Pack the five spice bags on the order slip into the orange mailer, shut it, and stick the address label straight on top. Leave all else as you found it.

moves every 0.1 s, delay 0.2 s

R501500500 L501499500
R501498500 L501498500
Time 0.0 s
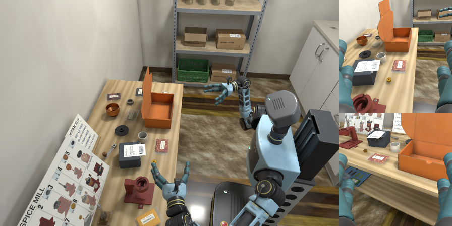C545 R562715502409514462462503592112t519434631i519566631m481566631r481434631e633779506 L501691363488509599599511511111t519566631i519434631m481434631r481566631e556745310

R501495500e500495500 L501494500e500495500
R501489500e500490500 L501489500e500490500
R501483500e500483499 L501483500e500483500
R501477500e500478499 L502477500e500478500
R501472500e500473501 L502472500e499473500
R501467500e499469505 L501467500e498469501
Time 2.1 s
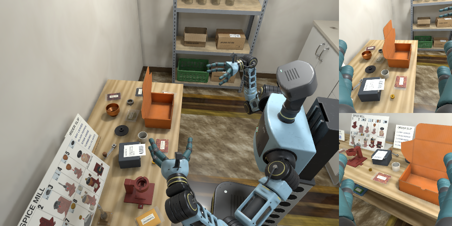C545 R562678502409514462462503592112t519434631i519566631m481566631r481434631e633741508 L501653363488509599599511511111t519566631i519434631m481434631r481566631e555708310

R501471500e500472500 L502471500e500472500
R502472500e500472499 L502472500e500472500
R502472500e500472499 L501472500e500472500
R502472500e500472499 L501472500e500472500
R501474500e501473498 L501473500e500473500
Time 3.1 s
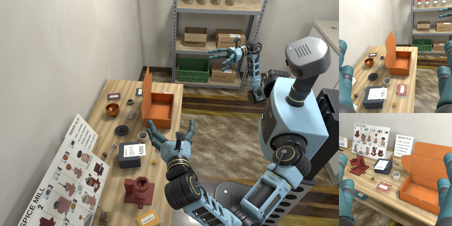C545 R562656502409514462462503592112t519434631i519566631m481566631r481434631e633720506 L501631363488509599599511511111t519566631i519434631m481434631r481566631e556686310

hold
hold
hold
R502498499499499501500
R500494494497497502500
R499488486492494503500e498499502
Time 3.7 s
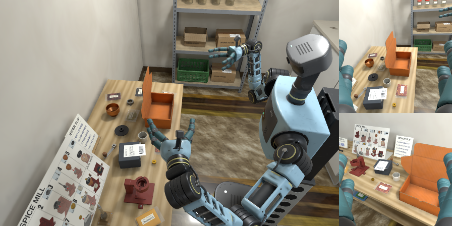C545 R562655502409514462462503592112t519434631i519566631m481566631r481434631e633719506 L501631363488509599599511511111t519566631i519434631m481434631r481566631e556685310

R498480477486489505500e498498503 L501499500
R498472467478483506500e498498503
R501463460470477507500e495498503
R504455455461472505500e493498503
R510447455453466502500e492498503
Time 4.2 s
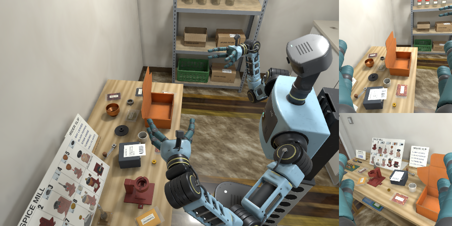C545 R561648494414502449449516585112t519434631i519566631m481566631r481434631e633718506 L501631363488509599599511511111t519566631i519434631m481434631r481566631e556685310

R514440460444459497500e491498503
R516436471436453490500e490498503
R512436487429447482500e490498503
R500442504423442472500e489498503
R480454520418438461500e489498503
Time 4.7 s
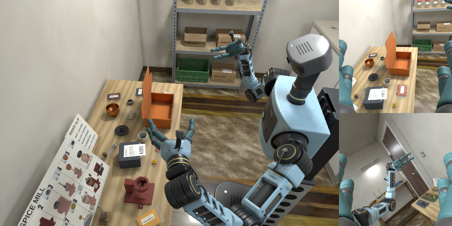C545 R565625477447456427422559520112t519434631i519566631m481566631r481434631e630717509 L501631363488509599599511512111t519566631i519434631m481434631r481566631e556685310

R454474531415434450500e489497504
R429498533414432440500
R411523528414431433500
R404547519414434428500
R408569508414442425500e493475526
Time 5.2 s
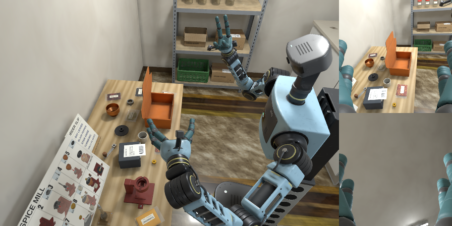C545 R552610486454417467501537407112t519434631i519566631m481566631r481434631e625715511 L501631363487509599599511512111t519566631i519434631m481434631r481566631e556685310

R421588499414453424500e495469530
R441603492416466423500e497465531
R463609490419480426500e498465529
R483606491425493431500e498465526
R499596495431505438500e498467522
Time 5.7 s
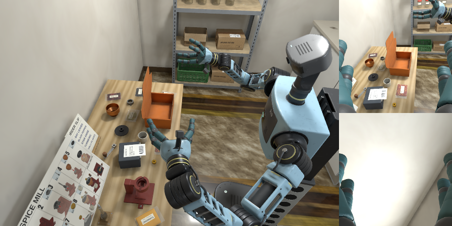C545 R517641488404474488529411466112t519434631i519566631m481566631r481434631e622706520 L501631363487509599599511512111t519566631i519434631m481434631r481566631e556685310

R510583499438515446500e497470518
R517571503445523453500e497473515
R522561507451529458500e497476513
R525554511457533462500e498478511
R528548514462535465500e499480509
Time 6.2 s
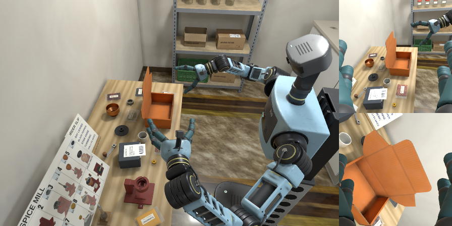C545 R517679487410543490459427555112t519434631i519566631m481566631r481434631e622694528 L501631363488509599599511512111t519566631i519434631m481434631r481566631e556685310

R530542515468536469500e500482507
R530535515474536472500e499485506
R529529514479535476500e499486505
R527523514484532480500e499488504
R524519512488528483500e500490504
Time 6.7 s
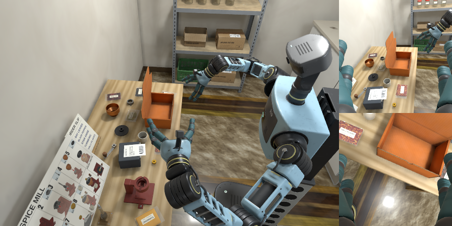C545 R528698492436577499477482596112t519434631i519566631m481566631r481434631e623686532 L501631363488509599599511511111t519566631i519434631m481434631r481566631e556685310

R521514510491523487500e501493503
R517510508494517490500e500495502
R512506506496512493500e499497501
hold
hold
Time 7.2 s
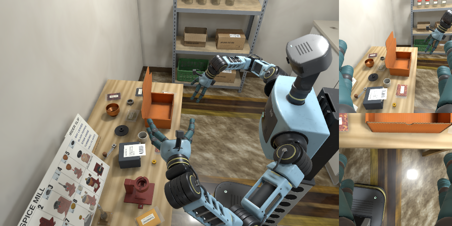C545 R537705497453588505510499600112t519434631i519566631m481566631r481434631e623682534 L501631363488509599599511511111t519566631i519434631m481434631r481566631e556685310

hold
hold
hold
hold
R502499500
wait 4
L501498501501500499500
L502496503503500495500
L502494505506500490500
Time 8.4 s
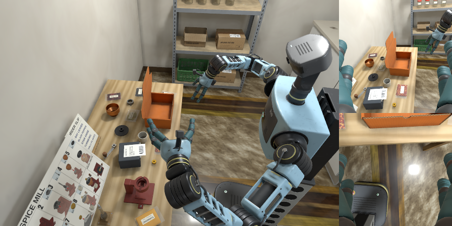C545 R538706497456590506513500599112t519434631i519566631m481566631r481434631e623681534 L501631363488509599599511511111t519566631i519434631m481434631r481566631e556685310

L502491508509500484500e502502499
L502488510513501478500e503502498
L502484512516502472500e503502498
L502482513520504465500e504504498
L501480514523506458500e504506499
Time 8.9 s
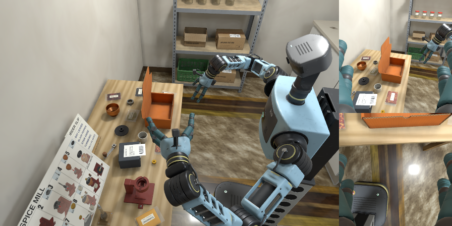C545 R538706497456590506513500599112t519434631i519566631m481566631r481434631e623681534 L501628366488502599599494512111t519566631i519434631m481434631r481566631e557685310

L500478514526509451500e505507499
L497477512528512444500e505507499
L494477510530515438500e506507498
L490480507533519432500e507508498
L485483505536524427500
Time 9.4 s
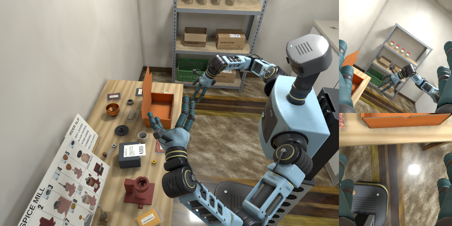C545 R538706497456590506513500599112t519434631i519566631m481566631r481434631e623681534 L501619371491476597578438492111t519566631i519434631m481434631r481566631e558687309

L478490502539528422500
L471497500542532418500
L465508498545535415500
L460520497548537413500e510509497
L456534497552537412500e510509497
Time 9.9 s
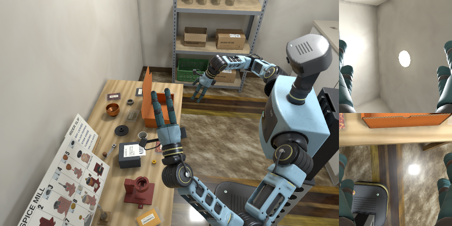C545 R538706497456590506513500599112t519434631i519566631m481566631r481434631e623681534 L493612373478445581483421441111t519566631i519434631m481434631r481566631e562690307

L454548498556536412500e510510498
L455564501560533412500
L460579503562529413500
L467592504564523414500e511505495
L476602503564515416500e511503494
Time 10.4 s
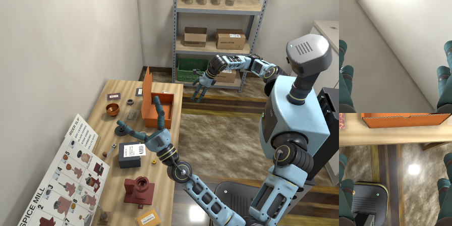C545 R538706497456590506513500599112t519434631i519566631m481566631r481434631e623681534 L474626371439444557420542457111t519566631i519434631m481434631r481566631e566694306

L486607500562505419500e510501493
L497609492558494423500e510500493
L506607483553483427500e509498492
L516602474547474433500e509497492
L526594468540467439500e507496493
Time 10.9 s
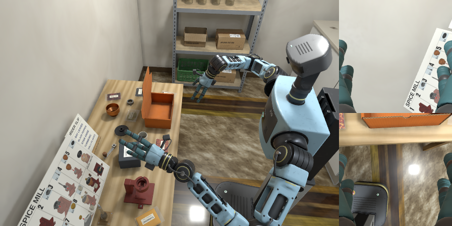C545 R538706497456590506513500599112t519434631i519566631m481566631r481434631e623681534 L463667371409494541513590541111t519566631i519434631m481434631r481566631e571696304

L534585466533464446500e507496493
L540574466527462453500e506496494
L543562468521463459500e505496495
L543551471516465465500e503497497
L540540475511468471500e502498498
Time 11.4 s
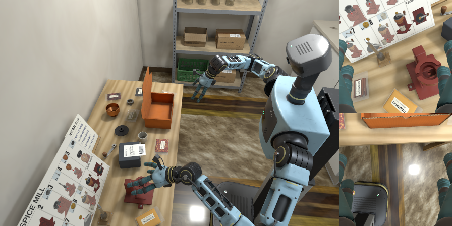C545 R538706497456590506513500599112t519434631i519566631m481566631r481434631e623681534 L473707359418554517535525590111t519566631i519434631m481434631r481566631e575694301

L536531479507472477500e501498498
L530522483504477482500e500499499
L522515487502483488500
L514508492501490492500
hold
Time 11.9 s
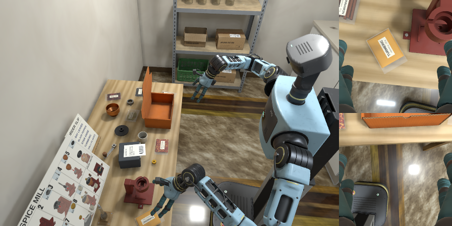C545 R538706497456590506513500599112t519434631i519566631m481566631r481434631e623681534 L489725349442581498497501600111t519566631i519434631m481434631r481566631e577693299

L503501498
L501500499500499500500
hold
L501499500
Lt500499500i500501500m500501500r500499500
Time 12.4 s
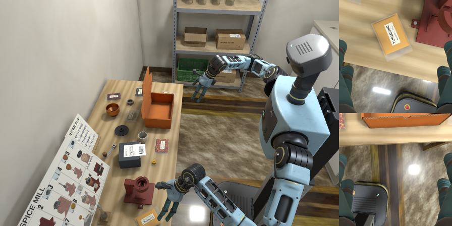C545 R538706497456590506513500599112t519434631i519566631m481566631r481434631e623681534 L493727347448585494488500599111t519566631i519434631m481434631r481566631e577693299

L499502500t500488500i500512500m500512500r500488500
L497506499
L494512499t500489500i500511500m500511500r500489500
L491516498t500489500i500511500m500511500r500489500
L489519499t500489500i500511500m500511500r500489500
L489520498t500489500i500511500m500511500r500489500
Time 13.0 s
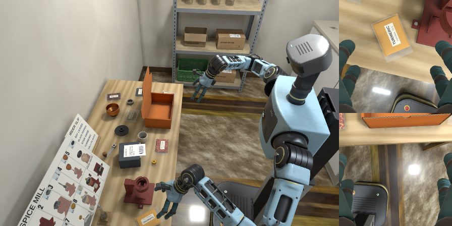C545 R538706497456590506513500599112t519434631i519566631m481566631r481434631e623681534 L492729347448585493488500599093t519554631i519445631m481445631r481555631e576694299

L490518499t500490500i500511500m500511500r500489500
L492516499t500496500i500504500m500504500r500496500
L494511499t500496500i500504500m500504500r500496500
L497506499t500499500i500501500m500501500r500499500
Lt500493499i500510499m500510499r500490499
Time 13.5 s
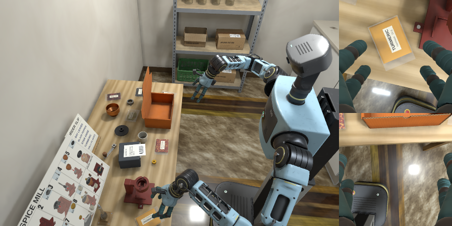C545 R538706497456590506513500599112t519434631i519566631m481566631r481434631e623681534 L487737346448585494488500599065t519540631i519459631m481459632r481541632e575698302

Lt500499500i500501500m500500499r500499500
Lt500493499i500511499m500511499r500489499
Lt500502500i500498500m500498500r500502500
Lm500499500
Li500496500r500504500
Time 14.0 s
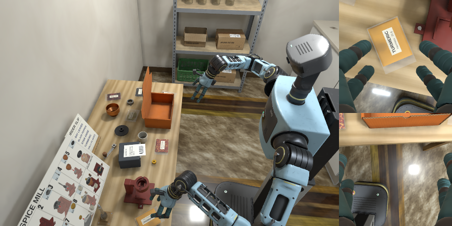C545 R538706497456590506513500599112t519434631i519566631m481566631r481434631e623681534 L486738346448585493488500599055t519536631i519464631m481463631r481536631e575698303

L502499500t500502500
hold
hold
L501499499
hold
hold
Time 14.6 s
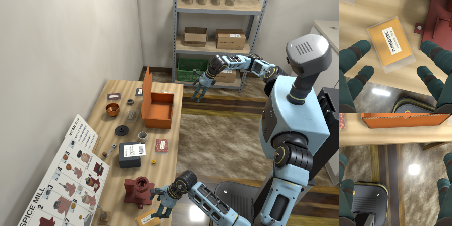C545 R538706497456590506513500599112t519434631i519566631m481566631r481434631e623681534 L486738346448585493488500599059t519538631i519463631m481463631r481537631e575698303

hold
L497506499
L491514497
L483526495
L477536492
L474542492e490513518
L476542493e489512518
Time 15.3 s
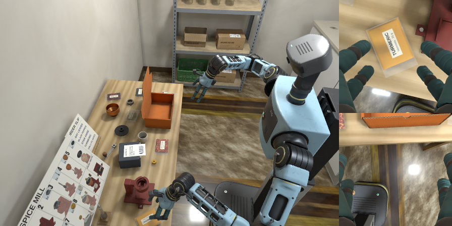C545 R538706497456590506513500599112t519434631i519566631m481566631r481434631e623681534 L484742345448585493488500599059t519538631i519463631m481463631r481537631e575700305

L481535494
L488527497
L494516499
hold
hold
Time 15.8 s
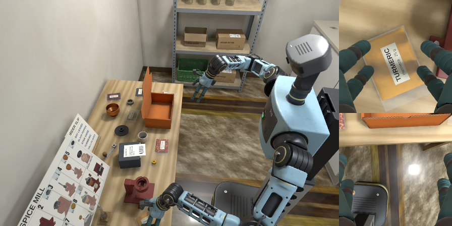C545 R538706497456590506513500599112t519434631i519566631m481566631r481434631e623681534 L474758342449585494488500599059t519538631i519463631m481463631r481537631e571705311

hold
hold
Lt500498500i500502500m500502500r500498500
Lt500495500i500505500m500505500r500495500
hold
Lt500495500i500505500m500505500r500495500
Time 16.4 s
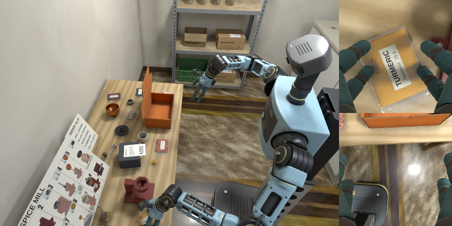C545 R538706497456590506513500599112t519434631i519566631m481566631r481434631e623681534 L474760342448585493488500599057t519537631i519463631m481463631r481537631e571705312

Lt500495500i500505500m500505500r500495500
Lt500495500i500505500m500505500r500495500
Lt500495500i500505500m500505500r500495500
Lt500495500i500505500m500505500r500495500
Lt500495500i500505500m500505500r500495500
